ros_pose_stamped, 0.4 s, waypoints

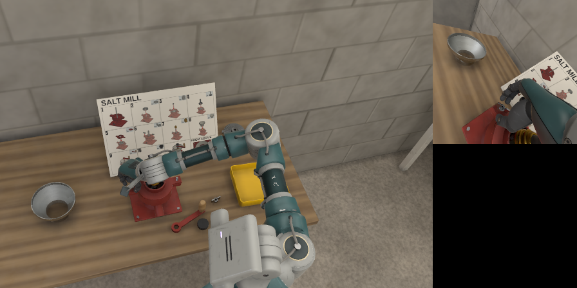R 598 -34 895, 0 0 -100, 99 17 0, 30, tips 15 24 125, 24 69 126, 6 69 125, -10 40 66, -21 39 60. Base. Camera -87 302 2153, 42 -43 -80, -61 -78 10
pose: {position: {x: 0.5977, y: -0.0338, z: 0.8946}, orientation: {x: 0.645, y: 0.764, z: -0.002, w: 0.001}}
gripper: {position: 0.0296}
thumb: {thumb_x: 0.0152, thumb_y: 0.0243, thumb_z: 0.1245}
index: {index_x: 0.0236, index_y: 0.0687, index_z: 0.1257}
middle: {middle_x: 0.0064, middle_y: 0.0691, middle_z: 0.1251}
ring: {ring_x: -0.0102, ring_y: 0.0401, ring_z: 0.0662}
little: {little_x: -0.0211, little_y: 0.0393, little_z: 0.0598}
base: {forward: 0.0000, left: 0.0000, turn_left: 0.000}

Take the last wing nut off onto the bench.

pose: {position: {x: 0.5982, y: -0.0338, z: 0.8911}, orientation: {x: 0.646, y: 0.764, z: -0.001, w: 0.001}}
gripper: {position: 0.0284}
thumb: {thumb_x: 0.0152, thumb_y: 0.0258, thumb_z: 0.1245}
index: {index_x: 0.0236, index_y: 0.0668, index_z: 0.1257}
middle: {middle_x: 0.0063, middle_y: 0.0682, middle_z: 0.1248}
little: {little_x: -0.0208, little_y: 0.0393, little_z: 0.0599}
base: {forward: 0.0001, left: -0.0001, turn_left: 0.000}
